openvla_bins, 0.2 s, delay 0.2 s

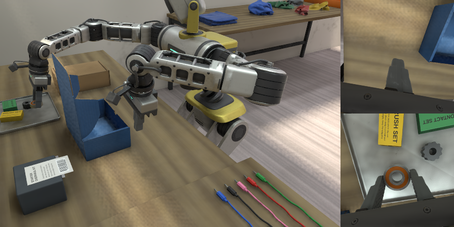R -529 -47 1144, -22 90 38, -53 -44 73, 46. L -90 34 814, -11 77 63, -51 -59 63, 0. Base. Camera 607, 1 -86 -51

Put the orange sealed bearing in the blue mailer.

152 110 123 128 128 128 86 128 128 128 128 128 128 0 128 128 128
